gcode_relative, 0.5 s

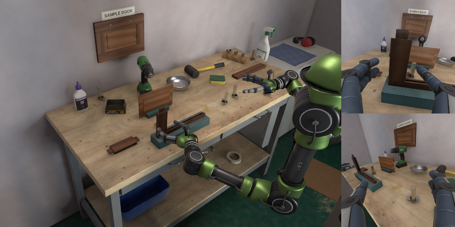R 600 -181 1073, 76 64 -10, 65 -76 0, 126, tips 0 -75 146, 12 74 147, -12 74 147. L 605 326 1022, 100 7 0, 7 -100 1, 81, tips 0 49 145, 12 -48 147, -12 -48 147. Base. Camera -186 990 1859, 61 -52 -59, -63 -78 4

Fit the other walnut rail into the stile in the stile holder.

T1 G91 G1 X-0.3 Y0.0 Z0.2
T2 G91 G1 X35.8 Y22.3 Z83.9 A-21.1 B16.2 C-5.4 S81.8
